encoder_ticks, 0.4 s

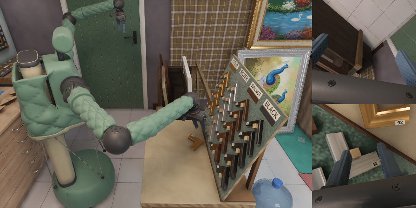R joints -38 95 36 108 77 -74 8, 684 -670 873, 30 -17 -94, -24 94 -24, 43. L joints 150 60 -120 108 124 -104 45, 609 376 1240, 0 0 -100, 0 100 0, 110. Torso joints 510. Base. Camera -27 -1444 1689, 40 75 -54, 88 -47 -1
1617,3127,2462,3280,2924,1203,2137,43,3755,2725,680,3275,3454,867,2555,110,510,0,0,2048

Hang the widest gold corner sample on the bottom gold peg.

1596,3125,2424,3224,3064,1142,2052,43,3755,2726,680,3275,3453,867,2555,110,510,0,0,2048
